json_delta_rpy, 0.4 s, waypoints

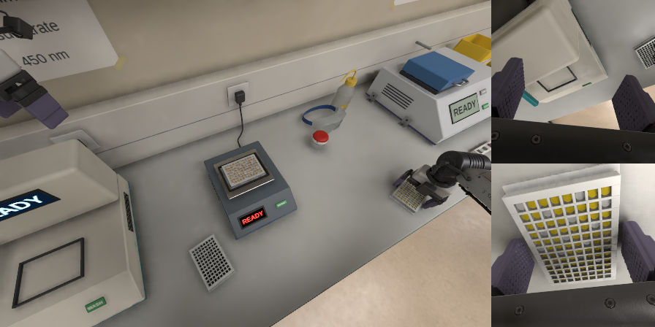R 640 -467 18, 0 0 -100, -59 -81 0, 94. L 378 463 380, 0 0 -100, 0 -100 0, 94. Base. Camera 228 19 608, 53 15 -84, 27 -96 0

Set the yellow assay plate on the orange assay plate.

{"right": {"position": {"x": 0.0, "y": -0.1, "z": 0.2}, "grip": 0.75}, "base": {"forward": -0.1, "left": 0.1, "turn_left": 0.0}}
